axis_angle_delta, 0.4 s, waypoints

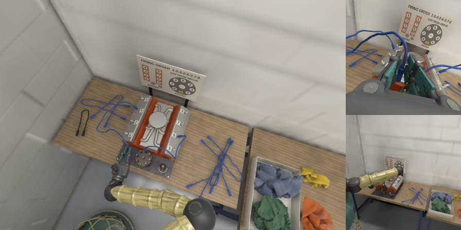R 647 -369 283, 94 -29 -18, -29 -96 2, 15. Base. Camera 420 -549 1303, 39 -9 -91, -9 -99 6

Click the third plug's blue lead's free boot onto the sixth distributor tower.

position: 0.4 -5.0 -2.2; rotation: -0.18 -0.82 -0.54 10.9; gripper: 0.0
base: 0.0 0.0 0.0
